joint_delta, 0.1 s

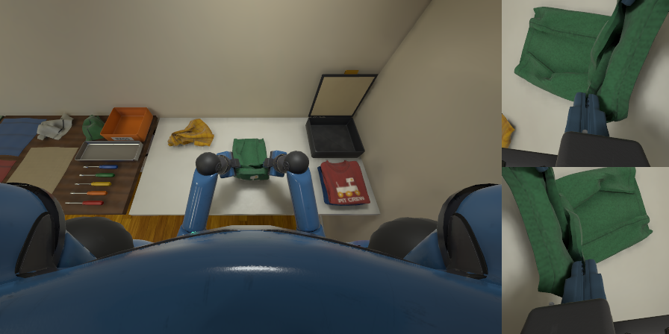R joints -16 -7 132 11 -94 -66, 435 -68 151, 42 32 -85, 91 -13 40, 2. L joints -18 -8 133 8 -94 -62, 431 64 152, 43 -30 -85, -90 -18 -40, 2. Torso joints 670. Base. Head 0 63. Camera 94 0 796, 45 0 -89, 0 -100 0

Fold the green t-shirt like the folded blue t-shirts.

R508531474504495494498 L514530476505493493499 B500500500
